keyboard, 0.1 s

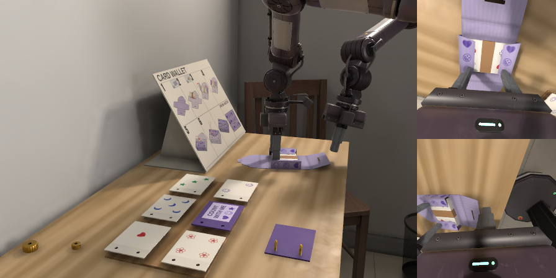R 368 367 1111, -23 97 -8, 97 22 -10, 0. L 190 372 1097, 0 100 -2, -6 -2 -100, 67. Base. Camera 406, 0 29 96, 100 1 0

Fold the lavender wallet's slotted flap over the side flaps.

R> a1 f4 w3 k1
